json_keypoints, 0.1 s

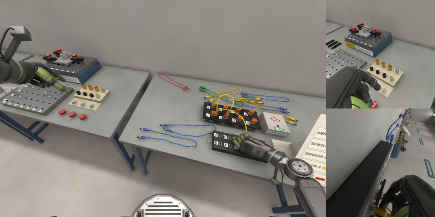R 416 -394 52, 91 -12 -41, 14 99 1, 4, tips 16 34 106, 18 60 109, 7 45 63, -10 43 56, -22 42 51. L 470 363 337, 30 -36 -88, -76 -64 0, 48, tips 15 -4 124, 15 -90 125, 7 -44 75, -10 -40 66, -21 -39 59. Base. Head 0 48. Camera 99 1 619, 67 0 -74, 0 -100 0
{"right": {"points": [307.6, -379.7, 100.8, 414.7, -405.5, 51.6, 417.8, -382.2, 52.0], "thumb": [16.1, 33.8, 105.9], "index": [18.0, 60.0, 108.8], "middle": [6.5, 44.6, 63.0], "ring": [-10.2, 43.4, 55.7], "little": [-21.8, 41.8, 51.0]}, "left": {"points": [434.6, 406.3, 443.0, 444.3, 341.1, 337.1, 496.5, 385.1, 336.8], "thumb": [14.8, -3.6, 123.7], "index": [15.2, -90.1, 124.9], "middle": [6.6, -43.7, 74.6], "ring": [-9.5, -40.3, 66.2], "little": [-21.1, -39.3, 59.5]}, "base": [0.0, 0.0, 0.000], "head": [0.000, 0.839]}

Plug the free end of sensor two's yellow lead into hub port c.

{"right": {"points": [307.8, -380.5, 99.4, 414.2, -410.9, 50.4, 418.7, -378.6, 50.8], "thumb": [16.1, 25.8, 106.9], "index": [17.0, 67.0, 107.8], "middle": [6.5, 43.6, 68.0], "ring": [-10.2, 41.4, 59.7], "little": [-20.8, 39.8, 53.0]}, "left": {"points": [434.6, 406.4, 443.0, 444.4, 341.2, 337.1, 496.5, 385.2, 336.8], "thumb": [14.8, -3.5, 123.7], "middle": [6.6, -43.7, 74.7], "ring": [-9.5, -40.4, 66.4], "little": [-20.6, -39.6, 59.8]}, "head": [-0.001, 0.837]}
